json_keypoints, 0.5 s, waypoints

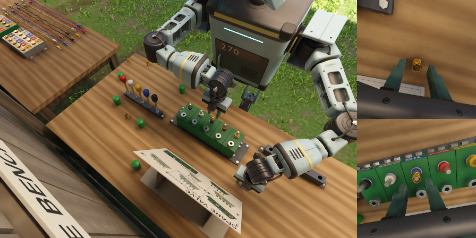R 382 41 170, 0 0 -100, 2 100 0, 32. L 541 301 36, 0 0 -100, 2 100 0, 40. Base. Camera 848 210 904, -41 -33 -85, -58 81 -3
{"right": {"points": [382.6, 40.9, 290.1, 382.0, 15.5, 170.0, 382.8, 67.5, 170.3]}, "left": {"points": [541.7, 301.8, 156.4, 541.9, 331.4, 36.3, 541.0, 271.3, 36.5]}, "base": [0.0, 0.0, 0.000]}

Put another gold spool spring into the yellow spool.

{"right": {"points": [433.4, -27.0, 338.1, 429.0, -52.6, 218.1, 436.8, -1.1, 218.1]}, "left": {"points": [540.8, 301.1, 140.3, 541.7, 311.3, 20.3, 541.4, 291.1, 20.3]}}
